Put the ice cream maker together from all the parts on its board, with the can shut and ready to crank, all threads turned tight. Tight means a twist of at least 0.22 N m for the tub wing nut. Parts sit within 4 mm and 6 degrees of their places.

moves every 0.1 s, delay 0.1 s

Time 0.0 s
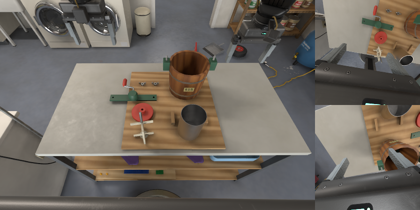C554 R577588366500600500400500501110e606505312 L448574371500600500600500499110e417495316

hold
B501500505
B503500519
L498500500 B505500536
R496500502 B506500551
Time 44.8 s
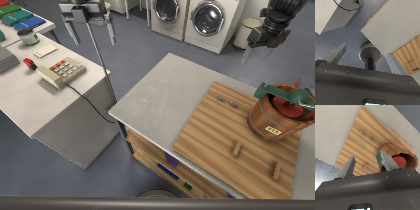C554 R593597376501600500598499521070e607515316 L448574371500600500600500499110e417495316

hold
hold
hold
hold
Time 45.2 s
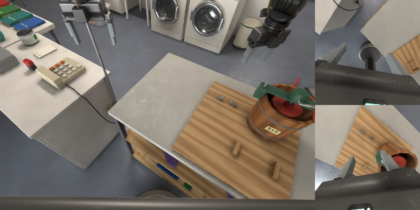C554 R593596375500600500598499521070e608515316 L448574371500600500600500499110e417495316

R502513499499495500497
R503526498497490499500
R504537498496486499500
R505542498496484499492
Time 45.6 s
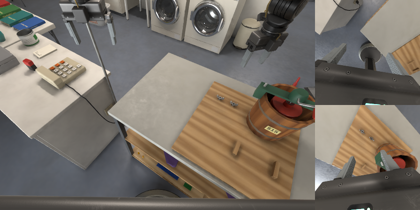C554 R594601375501600498596499527067e607517318 L448574371500600500600500499110e417495316

R506546498496483498500
R507545498496483498496e494530511
R507546497496483498500e493533511
R507546497496483497496e492535510
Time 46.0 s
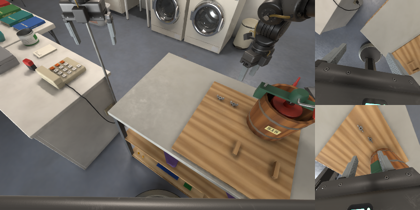C554 R596619374504600493587500549055e604528322 L448574371500600500600500499110e417495316

R506546498497482497500e490535509
R506545499497482497496e491537508
R507545498497483497500e489538505
R506543498497484496500e487537505
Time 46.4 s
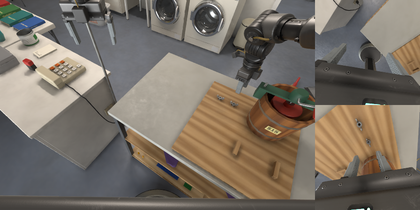C554 R599638373510599489572500569047e600542326 L448574371500600500600500499110e417495316

R506535498498487497500e489527504
R504526499499490498500e492521503
R502512500500495499500e497511500
R500505499500498499497
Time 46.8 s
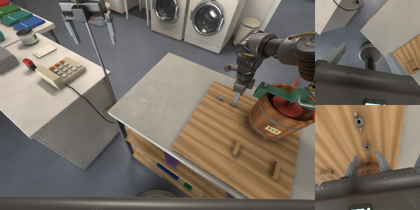C554 R601653373516598488558500582047e596554328 L448573371500600500600500499110e417495316

R500500500500500499497
R500499500500500500497
hold
hold
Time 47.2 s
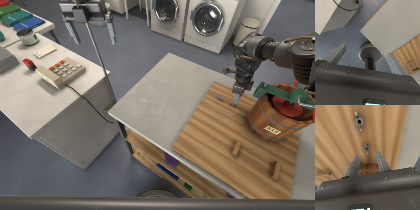C554 R601654373517598488556500583044e595556328 L448574371500600500600500499110e417495316

R500500500
hold
hold
R499506500
R498512500
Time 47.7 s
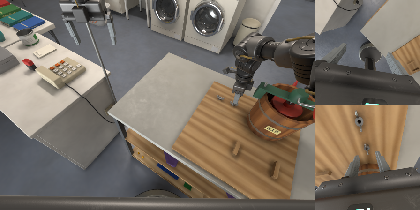C554 R601654373517598488556500583044e595556328 L448573371500600500600500499110e417495316

R499517500500499500500
R500519500e494519499
R500520500e493521498
R500518500
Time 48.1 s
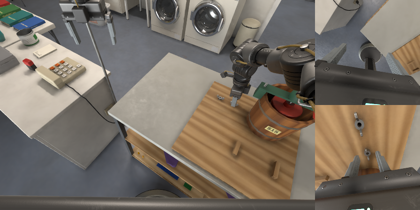C554 R601662373517598488556500583044e593561328 L448574371500600500600500499110e417495316

R500511500
hold
hold
R500500500500500500460
R500500500500500500460
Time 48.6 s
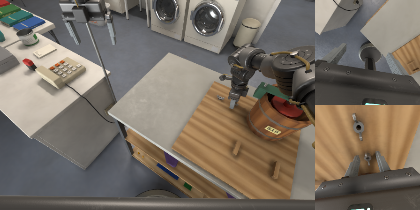C554 R601665373517598488556500583044e591566328 L448574371500600500600500499110e417495316

R500500500500500500460
R500500500500500500464
hold
hold
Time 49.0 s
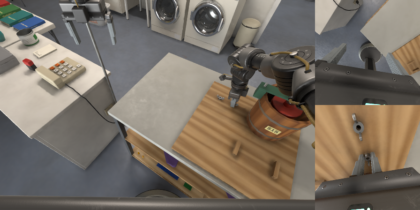C554 R601665373517598488556500583018e590566328 L448574371500600500600500499110e417495316

hold
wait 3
R500483499
R500466499500501500500
R500450500501504500500
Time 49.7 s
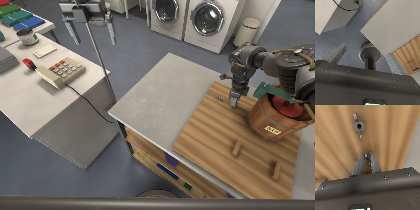C554 R601661373517598488556500583018e592565327 L448574371500600500600500499110e417495316

R500446499500506500500
R500441500500506500500
R499442499499506500500e506457498
R499441499499506500500e501453497
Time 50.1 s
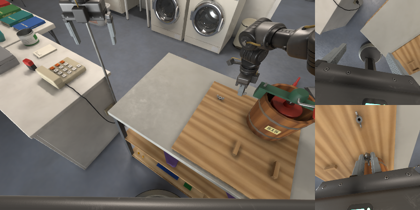C554 R601639373516598488561499579018e599549327 L448574371500600500600500499110e417495316

R499442499499506500500e497453496
R501442497499507500500e497457494
R503443495500507500500e498454491
R509451485500508500500e510458484
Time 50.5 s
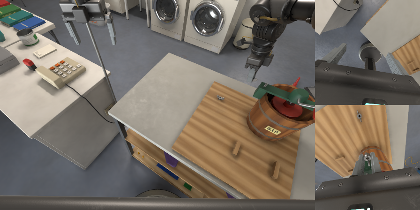C554 R601616372515598486569500573018e600530325 L448574371500600500600500499110e417495316

R516461475499507500500e522463477
R519477470499506500500e528474476
R518491472499504500500e527485479
R511500482e516494488
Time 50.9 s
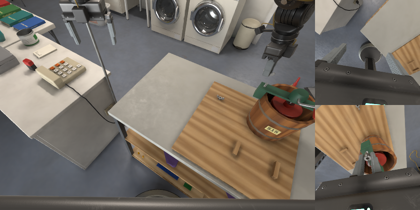C554 R607602363514598485575500566018e607515317 L448574371500600500600500499110e417495316

R504501494500501500500
hold
R498499501500500500500
hold
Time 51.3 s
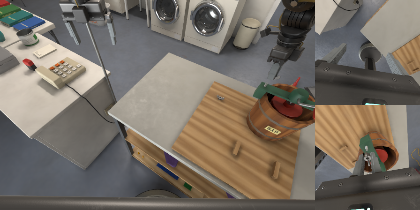C554 R609602359514598484576500565018e612513313 L448574371500600500600500499110e417495316

R500503500
R501510500
R500514500
R499514500
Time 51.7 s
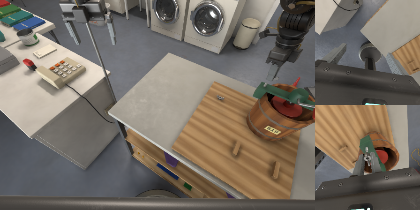C554 R609605360514598484576500565018e611515314 L448574371500600500600500499110e417495316

R499511500
R500509500
R500507500
R500507499
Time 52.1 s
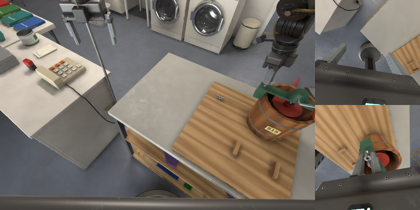C554 R609609360514598484576500565018e612517315 L448574371500600500600500499110e417495316

R500505500
hold
R500500500
hold
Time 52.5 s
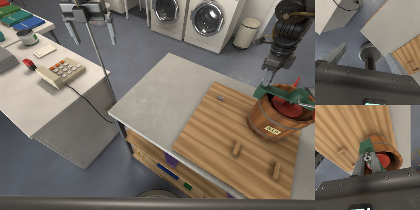C554 R609611360514598484576500565018e612519315 L448574371500600500600500499110e417495316

hold
R500503500
R500507500500501500500
R500506500500508500500
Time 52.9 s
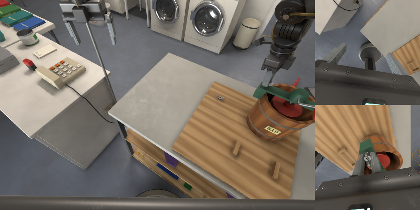C554 R609612360514598484576500565018e612519315 L448574371500600500600500499110e417495316

R499502500500515500500
R499502500500519500500
R499502500500519500500
R499501500500520500500
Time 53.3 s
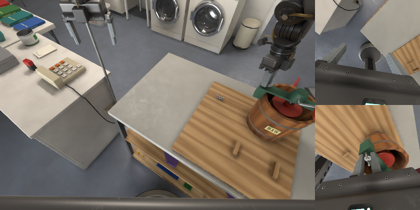C554 R609612360510598482587500548018e612521316 L448574371500600500600500499110e417495316

R499501500500520500500
R499501500500520500500
R499501500500520500500
R499501500500520500500
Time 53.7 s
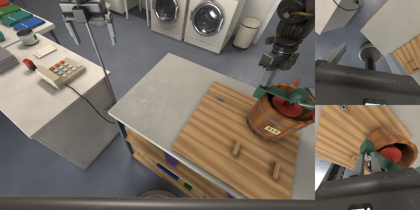C554 R609612360505598480597500523018e613523316 L448574371500600500600500499110e417495316

R499501500500520500500e503501498
R499501500500520500500
R499501500500518500526e503500498
R499501500500512500500
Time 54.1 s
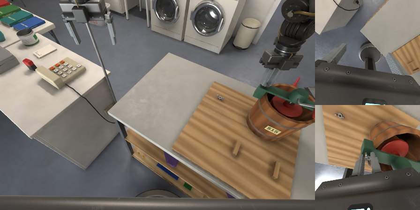C554 R609612360499598479600500495018e614524316 L448573371500600500600500499110e417495316

hold
hold
hold
hold
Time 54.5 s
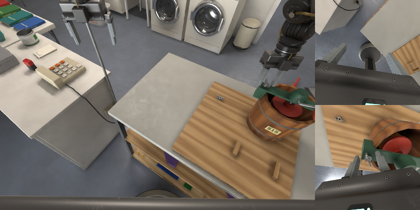C554 R609613360498598479599500488044e615525315 L448574371500600500600500499110e417495316

R500500499501500500500
R500500499507500499500
R502499501514500498500
R509496509516497499500
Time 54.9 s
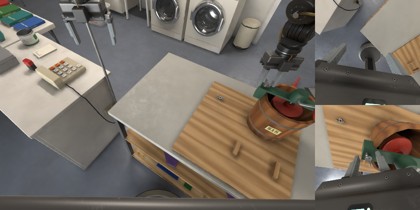C554 R609613359499599485599499488044e618524313 L448574371500600500600500499110e417495316

R517494517513494500500
R522493515507493500500
R522495506502493499500
R518497493500493499500
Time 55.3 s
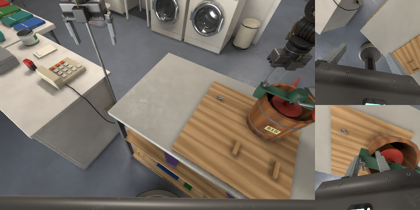C554 R615611365499600500600501495044e625523307 L448573371500600500600500499110e417495316

R514499482500493500500
R506499474500493500500
R496500474500493500500
R486500482499492500500
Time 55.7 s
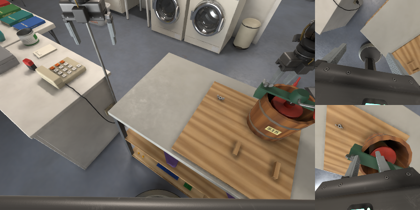C554 R619610358500600500600500505043e631522301 L448574371500600500600500499110e417495316

R479499494499492500500
R478500508499492500500e487495512
R481500519500492500500e481496518
R490500526500492500500e477497521
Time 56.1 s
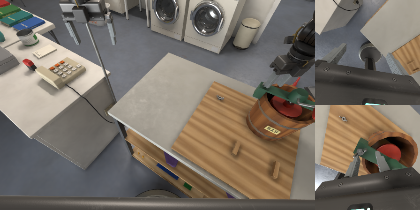C554 R612611357500600500599500516043e631521301 L448574371500600500600500499110e417495316

R499500529500493501500e479501519
R511500523501493500500e487502512
R518501512501493500500e498506504
R521500498501493500500e510507494
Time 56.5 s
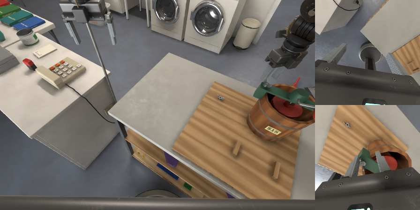C554 R613611366500600500596500527044e623521308 L448574371500600500600500499110e417495316

R520500486500493500500e518505486
R513500477500493500500e520500482
R503500475500493500500
R492500479500493500500
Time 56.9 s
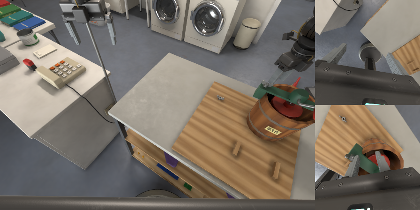C554 R619611361500600500593500536043e628523304 L448574371500600500600500499110e417495316

R482500488500492500500
R477500501499492500500
R476499513499492500500
R482499522500493500500
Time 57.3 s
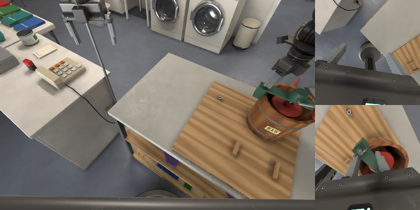C554 R613611359500600500589500546043e630522302 L448573371500600500600500499110e416495316

R490499527501493500500
R503500525500493500500
R513501517500493500500
R520501505500493500500
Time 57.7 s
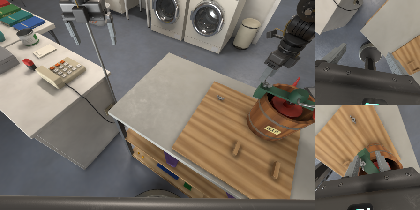C554 R611611368500600500584500555044e622522309 L448574371500600500600500499110e417495316

R523501493500493500500e512504491
R518500482500493500500e520503484
R510500476500492500500
R498500477500492500500
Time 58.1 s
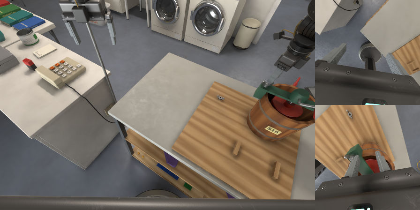C554 R618611364500600500578500563043e625523307 L448574371500600500600500499110e417495316

R488500482500492500500
R478499494499493500500
R473499504499493500500
R475500516499492500500
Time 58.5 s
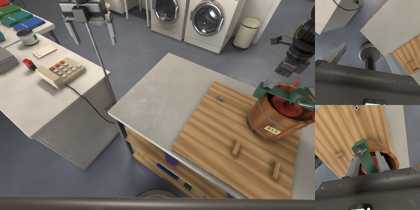C554 R613611360500600500571500571043e629522303 L448573371500600500600500499110e416495316

R482500524500492500500
R495500525500493500500
R507500520500493500500
R518500510501493501500
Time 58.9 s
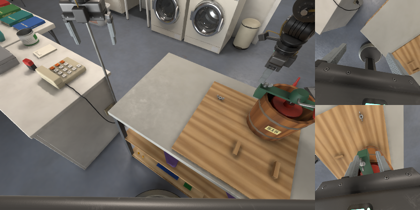C554 R609611368500600499563500578044e621522310 L448574371500600500600500499110e417495316

R524500500501493500500
R523500489500493500500
R517500481500493500500
R505500478500493500500e521502482
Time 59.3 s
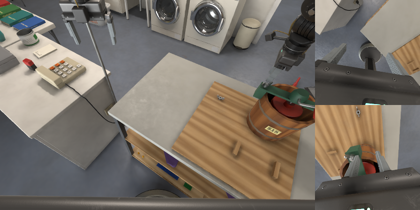C554 R616611367500600500554500584044e622523309 L448574371500600500600500499110e417495316

R494501479500492500500
R482502488500492500500
R476504496499493500500
R480503501499495500500
